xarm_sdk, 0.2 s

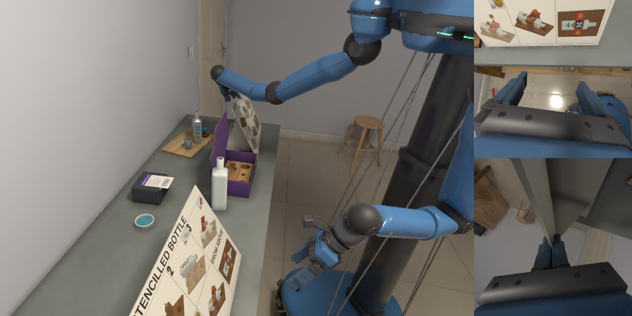R 273 -821 258, -60 -41 -69, 80 -34 -50, 7. L 455 168 141, 56 -19 -81, -57 -80 -20, 94. Base. Camera 797 590 773, -31 -80 -51, -94 33 5
right.set_servo_cartesian([273.5, -820.6, 258.1, -143.9, 32.0, 88.1])
right.set_gripper_position(61)
left.set_servo_cartesian([455.5, 168.0, 140.7, -165.9, -33.6, -43.3])
left.set_gripper_position(850)
base.move(0.0, 0.0, 0.0)

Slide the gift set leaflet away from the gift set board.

right.set_servo_cartesian([266.5, -830.0, 259.4, -143.6, 32.4, 95.9])
right.set_gripper_position(9)
left.set_servo_cartesian([455.2, 168.6, 140.8, -165.9, -33.6, -43.3])
base.move(-0.1, -0.1, 0.0)
